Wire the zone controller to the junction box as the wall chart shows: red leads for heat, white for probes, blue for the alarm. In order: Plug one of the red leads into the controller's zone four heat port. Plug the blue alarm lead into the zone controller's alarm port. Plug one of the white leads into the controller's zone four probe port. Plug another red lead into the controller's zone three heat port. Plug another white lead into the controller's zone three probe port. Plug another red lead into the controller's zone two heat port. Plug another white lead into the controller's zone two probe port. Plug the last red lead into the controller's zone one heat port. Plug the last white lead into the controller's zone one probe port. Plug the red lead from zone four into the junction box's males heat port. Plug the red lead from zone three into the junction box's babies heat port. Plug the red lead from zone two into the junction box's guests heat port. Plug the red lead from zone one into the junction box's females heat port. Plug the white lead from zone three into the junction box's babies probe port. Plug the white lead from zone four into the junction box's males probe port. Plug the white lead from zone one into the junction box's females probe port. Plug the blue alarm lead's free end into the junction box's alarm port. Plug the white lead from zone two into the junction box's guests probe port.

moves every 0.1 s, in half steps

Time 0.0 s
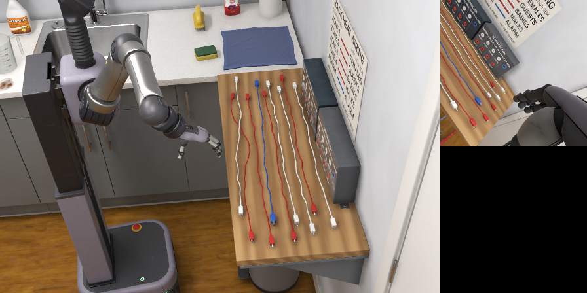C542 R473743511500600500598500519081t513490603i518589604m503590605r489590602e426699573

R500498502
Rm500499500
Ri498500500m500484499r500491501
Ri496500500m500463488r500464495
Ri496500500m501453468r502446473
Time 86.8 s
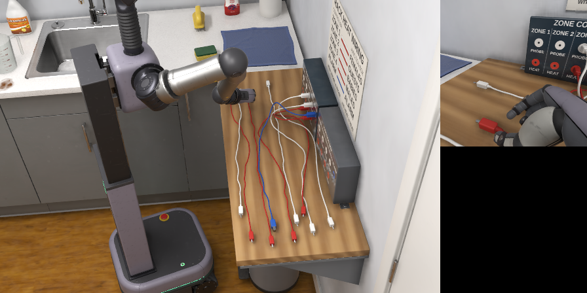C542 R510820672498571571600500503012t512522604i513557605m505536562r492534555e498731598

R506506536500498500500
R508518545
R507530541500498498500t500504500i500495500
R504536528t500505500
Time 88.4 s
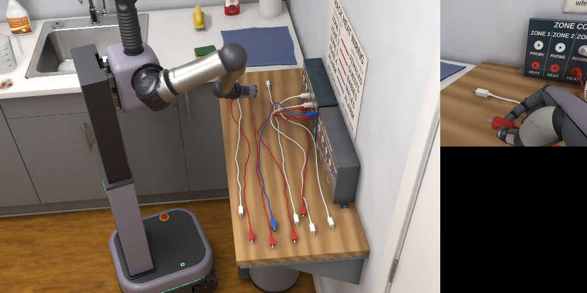C542 R514818677507570571599500490002t512528604i513549605m505537557r492534551e498729606

R536446476500562500500t503516494m500500497r500500498
R541458474498564500500
R546466475498564498500
R546474477500564498500m500501499r500501498
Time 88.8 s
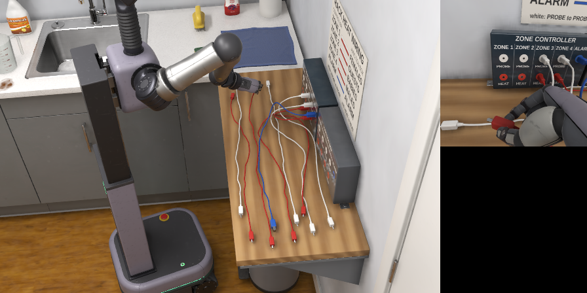C542 R521810673530571564591500458002t512528604i513549605m505537554r492534549e495723609

R549480479500564500500
R549486479500562500500
R550488478500562500500
R552494478500562500500m500500499r500501499
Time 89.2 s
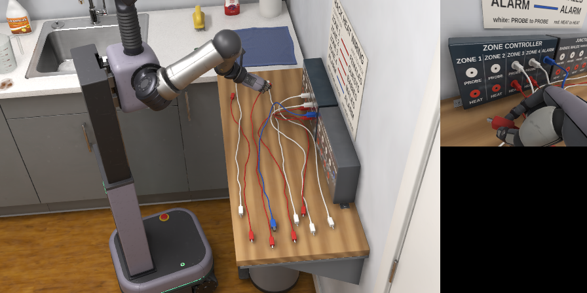C542 R531807668554571546565500424003t513528604i513549605m506538553r492535547e494724614

R555498479500564500500
R555510479498564500500
R557522481498564500500
R558542485500560500500
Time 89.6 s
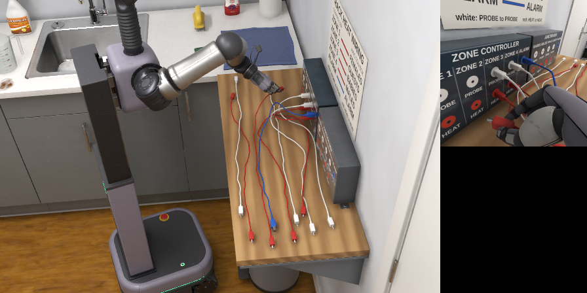C542 R542808663567571522532500405003t513528604i513549605m506538553r492536547e496731621

R561556488500556498500
R564554494500538498500
R565540498500520498500
R547520498
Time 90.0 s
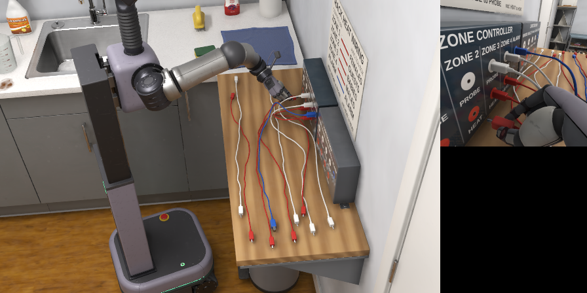C542 R554817661570571504506500400003t512528604i513549605m506538552r492536547e498744628

hold
hold
R498498500
hold
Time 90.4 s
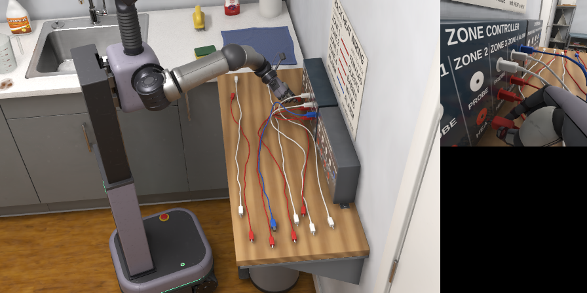C542 R557818661571571504506500400003t512528604i513549605m506538552r492536547e498746629

hold
R500498502500504500500
R500496502500508500500
R504496501
R509498502500504500500
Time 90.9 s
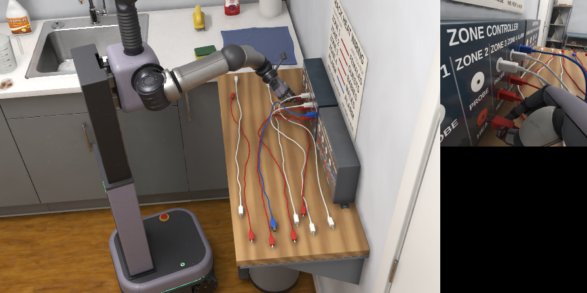C542 R557818661571571502503500400003t512528604i513549605m506538552r492536547e498747630

R513498501
R513498501
R515498503
R517498502
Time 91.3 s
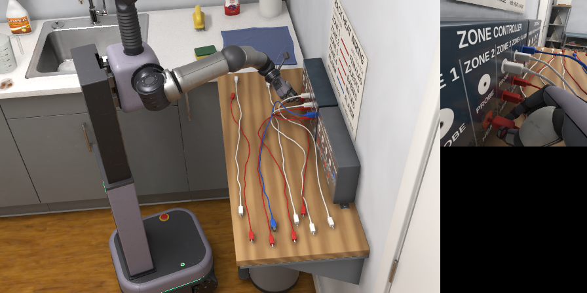C542 R559818661570571501502500400003t512528604i513549605m506538552r492536547e498749630

R515500503
hold
hold
R507500503
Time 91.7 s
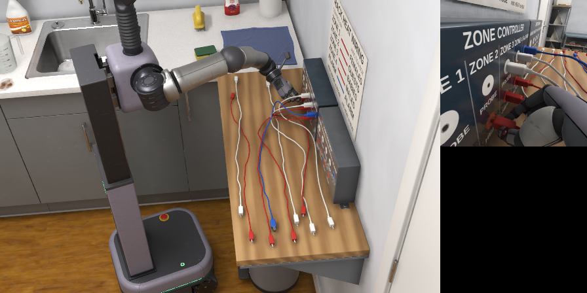C542 R560818661570571501502500400002t511529604i513550605m506538552r492536547e498750631

hold
Rt505518493i504480491
R509500504502502500500t506528486i506471484m500500501r500500501
R511500504504504499500t507530484i507469482
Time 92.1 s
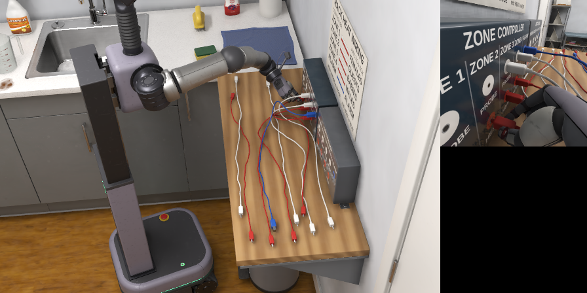C542 R560818661570571501501500400001t511530603i513550605m506537553r492536547e498750631

R515500505508508500500t507530484
R520502506512512499500i507468482
R524502505516514500500m500500499r500500499
R528502506516514498500
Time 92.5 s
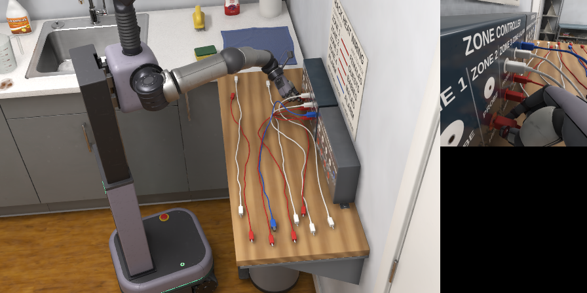C542 R562818662570571501494507400000t510531603i513551606m506537553r492536547e498751631

R530502506512512499500
R526502504508508498500
Rt507527486i507466480
R523504503
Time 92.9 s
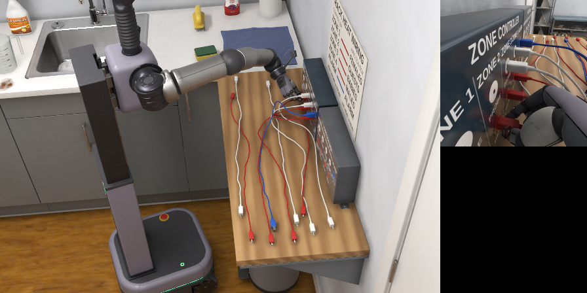C542 R563818662570571500489511401000t508533602i513552606m506537552r492536547e498753632

R521504503502500500500
hold
hold
R513504503496494499500t507521491i505473487
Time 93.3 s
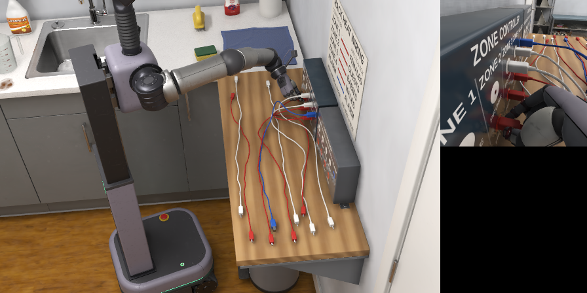C542 R563818662570571500488512401000t506533602i513552606m506537552r492536547e498753632

R507502503489488498500t503507498i502490497
R502500502485482499500t500499500i500501500
R498498498483482498500t500498500i500501500
R493496497485484499500t500496500i500502500
